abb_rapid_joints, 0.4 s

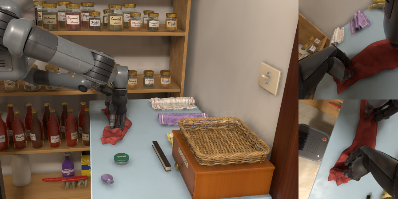R joints 68 9 -90 80 71 -83 15, 412 68 37, -21 -72 -67, 20 64 -75, 14, tips 17 31 124, 25 61 124, 6 62 124, -14 61 121. L joints -22 25 -20 119 -11 -60 46, 431 274 19, 2 0 -100, -96 -28 -2, 14, tips 17 -31 123, 25 -61 124, 6 -63 124, -13 -57 121. Torso joints 689. Base. Camera 342 -1144 630, 17 92 -36, 99 -16 4
T_ROB_R: MoveAbsJ [68.2,9.0,-90.4,80.3,71.1,-82.9,14.9], vmax, fine, tool0;
T_ROB_R: g_MoveTo 13.8;
T_ROB_R: Set_thumb [16.7,31.4,123.6];
T_ROB_R: Set_index [24.8,61.3,124.5];
T_ROB_R: Set_middle [5.6,61.9,124.4];
T_ROB_R: Set_ring [-13.8,60.7,120.8];
T_ROB_L: MoveAbsJ [-21.6,24.7,-20.3,118.7,-10.8,-60.4,45.8], vmax, fine, tool0;
T_ROB_L: g_MoveTo 14.0;
T_ROB_L: Set_thumb [16.9,-31.5,122.7];
T_ROB_L: Set_index [24.8,-61.2,124.2];
T_ROB_L: Set_middle [5.6,-62.9,124.4];
T_ROB_L: Set_ring [-13.4,-56.8,121.2];
Set_torso [688.8];
Set_base [0.0,0.0,0.0];

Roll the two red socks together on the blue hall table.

T_ROB_R: MoveAbsJ [69.6,10.6,-89.5,83.3,71.5,-81.5,15.9], vmax, fine, tool0;
T_ROB_R: g_MoveTo 24.4;
T_ROB_R: Set_thumb [16.6,27.7,123.6];
T_ROB_R: Set_index [25.0,65.6,124.8];
T_ROB_R: Set_middle [5.6,67.0,124.4];
T_ROB_R: Set_ring [-14.1,65.9,120.9];
T_ROB_L: MoveAbsJ [-21.7,24.6,-20.3,118.5,-10.9,-60.2,45.9], vmax, fine, tool0;
T_ROB_L: g_MoveTo 15.4;
T_ROB_L: Set_thumb [16.5,-30.1,123.0];
T_ROB_L: Set_index [24.9,-61.5,123.7];
T_ROB_L: Set_middle [5.6,-62.7,124.4];
T_ROB_L: Set_ring [-13.7,-57.2,121.2];
Set_base [0.1,0.0,0.0];
